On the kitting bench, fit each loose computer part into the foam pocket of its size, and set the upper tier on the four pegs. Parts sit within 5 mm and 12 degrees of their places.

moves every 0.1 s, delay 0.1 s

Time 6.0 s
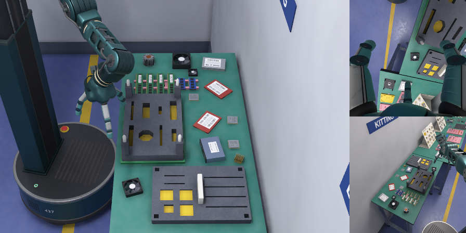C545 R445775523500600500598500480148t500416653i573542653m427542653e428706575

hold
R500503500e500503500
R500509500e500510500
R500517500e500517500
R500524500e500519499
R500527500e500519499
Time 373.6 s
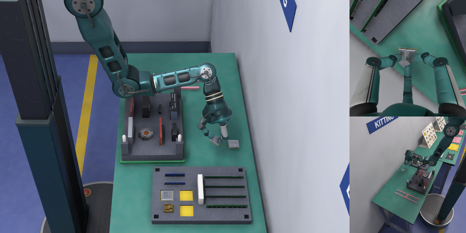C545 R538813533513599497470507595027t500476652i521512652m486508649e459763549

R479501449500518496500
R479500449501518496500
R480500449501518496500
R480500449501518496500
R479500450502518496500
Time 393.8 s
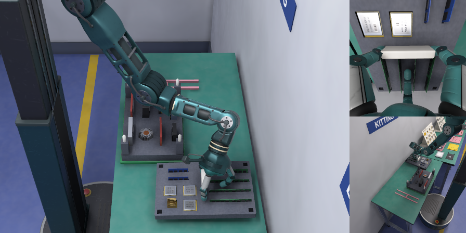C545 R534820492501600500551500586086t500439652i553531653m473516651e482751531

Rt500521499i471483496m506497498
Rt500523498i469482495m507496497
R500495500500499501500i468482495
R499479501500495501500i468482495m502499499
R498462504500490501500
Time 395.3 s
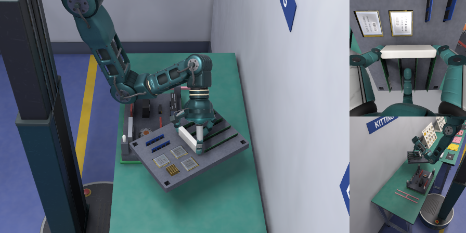C545 R517786518500600498488502599085t500438652i556532652m478512648e458763546

R476496539500482501500i466483496
R476497539500483502500i466483496m499500500
R475498539500482502500i466484496
R476500539500482501500i467484496
R476500539500482500500i466484496
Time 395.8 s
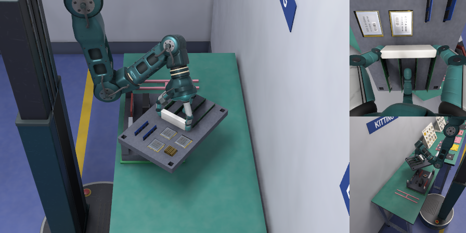C545 R503784539499600496455503589085t500438652i556532652m478513648e442766549

R476500539500482500500i466484496
R477500537500481499500i465484495m501500500
R478500536500481498500i465484495
R479499535500482498500i465484495
R479500534501483498500i465484495
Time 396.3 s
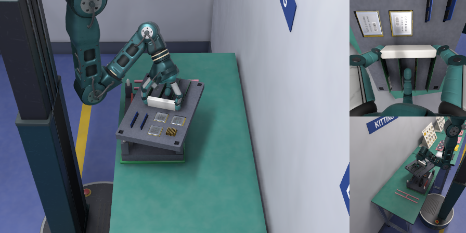C545 R491784559503600495427505568085t500438652i556532652m478513648e431765543

R480506533501483499500i465484496
R481511531501485502500i466485496m499500500
R488516522500491505500i466485496
R495518512499497507500i466485496
R499512505499499505500i466485496
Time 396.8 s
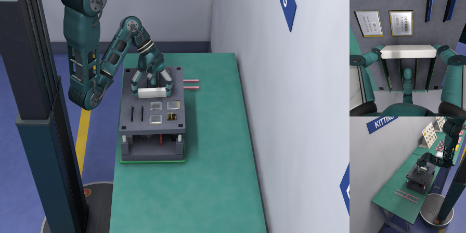C545 R482790574501600496413503549085t500438652i556532652m478513648e430765539

R500504502i465485495
Ri465485495m501500500
Ri464485495
Ri464485495
R500501500499501499500i465485495
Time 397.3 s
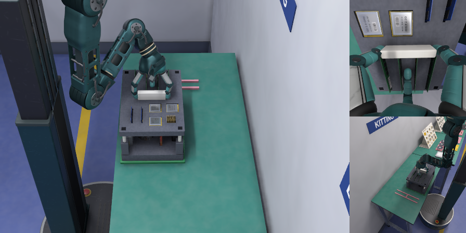C545 R481792574498600496412500548085t500438652i556532652m478513648e430765539

R500504501i465486495
R500505501500501499500t501523499i465486496m499500500
R500505500i465486496
R500504499t501522499i465486496
R500504499t501523499i465486495
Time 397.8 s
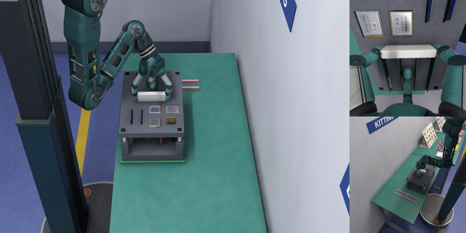C545 R482795575499600496413501549085t500438652i556532652m478513648e430765538

R500505500t501523499i464486495
R500505500t501523499i464486495m501500500
R500504500t501523499i464486495
R500504500t501523499i464487495
R500505500499500499500t501523499i464487495
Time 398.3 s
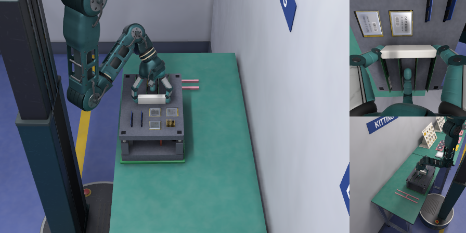C545 R482798574499600496413501549085t500438652i556532652m478513648e429764537

R500505500t501523499i464487495
R500504500t501523499i464487495m499500500
R500504500t501523499i464488495
R500504500t501522499i464488495
R500503500t501522499i464488495
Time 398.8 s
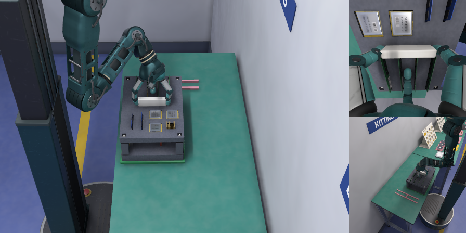C545 R482801575500600496413502549085t500438652i556532652m478513648e428764536

R500503499t501523499i464488495
R500502499t501523499i464488496
R500502500t501523499i464488496
Rt501523499i464488496
Rt501523499i464488496
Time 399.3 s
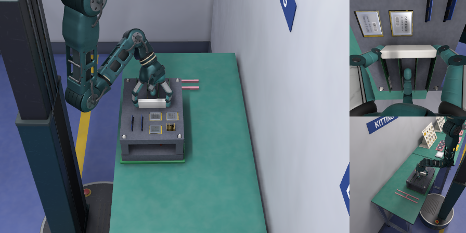C545 R482803574500600496413502549085t500438652i556532652m478513648e428764536

Rt501523499i463489495
Rt501523499i463489495
Rt501523499i463489495
R499501500500500500500t501512500i482493500
Rt500499500i500500501
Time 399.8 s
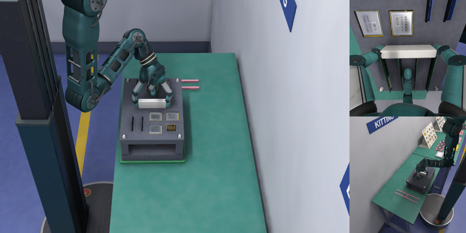C545 R482803574500600496413502549085t500438652i556532652m478513648e428764536

Ri501500500m499501500
Rt500499500i501501500m498501500
Rt500499500i501501500m497502500
Rt500498500i502501500
Rt500494500i507504500m487508502
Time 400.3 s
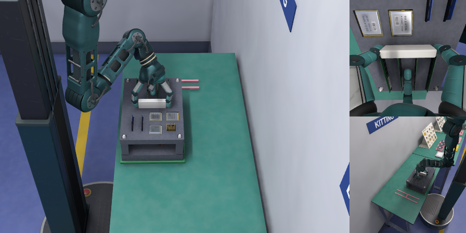C545 R482803574499600496413502549092t500434652i559534652m475514648e428764536

R500500500t500490500i510506500m476514503
Rt500489501i511506501m469518504
Rt500494500i505503500m473516502
Rt500500501i500500501m478513500
Rt500504500i497498500m483510498
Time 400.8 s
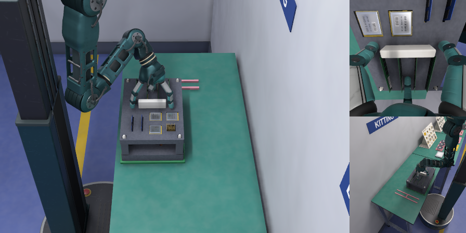C545 R481803574500600496413501549134t500423652i569540653m441534653e428764536

Rt500505500i497498500m489507498
Ri496498500
R500497500i496498500m502499501
R500493500i496498500m506497501
R501484500
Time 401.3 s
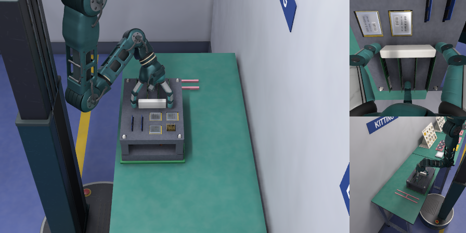C545 R482801574500600496413502549132t500428652i564537653m433538652e428764536

R501474500m504498501
R509471498501500499500
R523473496501499498500
R531474494501499498500
R531472495501498497500
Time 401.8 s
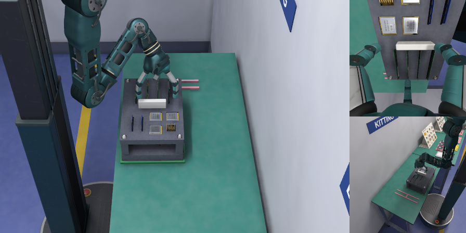C545 R490787573502600498413503549128t500428652i562536653m437536653e433765544

R521474500502498496500
R505479506502498495500
R496487507502498495500
R495494504
hold
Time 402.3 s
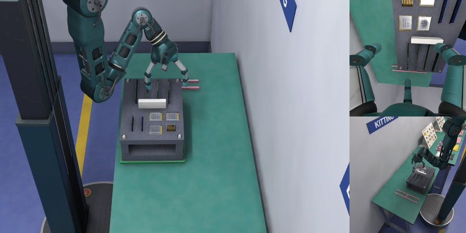C545 R494778575509600501411507546128t500428652i562536653m437536653e438766548

hold
hold
hold
hold
hold
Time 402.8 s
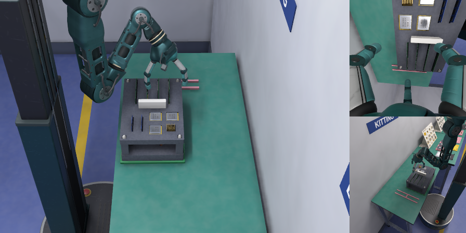C545 R494778575509600501411507546128t500428652i562536653m437536653e438766548

hold
hold
R501500500
hold
hold
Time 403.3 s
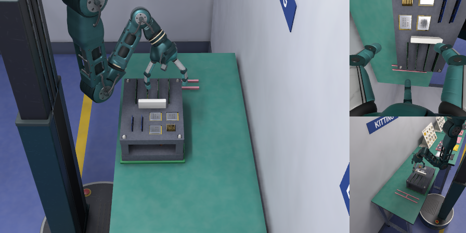C545 R494778575509600501411507546128t500428652i562536653m437536653e438766549

hold
hold
hold
hold
hold
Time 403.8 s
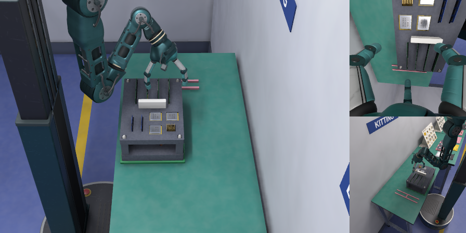C545 R494778575509600501411507546128t500428652i562536653m437536653e438766549

done
